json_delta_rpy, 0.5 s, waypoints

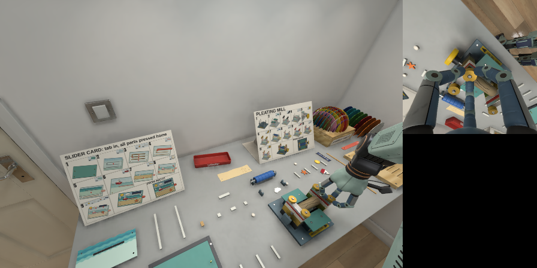R 326 -322 128, 0 0 -100, -46 89 -1, 21, tips 0 -18 146, 16 8 145, -17 9 146. Base. Camera 61 201 669, 80 -8 -60, -10 -100 0

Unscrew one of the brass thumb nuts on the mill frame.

{"arm": {"position": {"x": 0.8, "y": 0.0, "z": 1.1}, "rotation": {"roll": 0.0, "pitch": 0.0, "yaw": -27.7}, "grip": 0.22, "thumb": {"thumb_x": 0.0, "thumb_y": -5.2, "thumb_z": 0.5}, "index": {"index_x": 4.5, "index_y": 3.2, "index_z": 0.4}, "middle": {"middle_x": -4.3, "middle_y": 2.9, "middle_z": 0.3}}, "base": {"forward": -0.1, "left": 0.1, "turn_left": 0.0}}
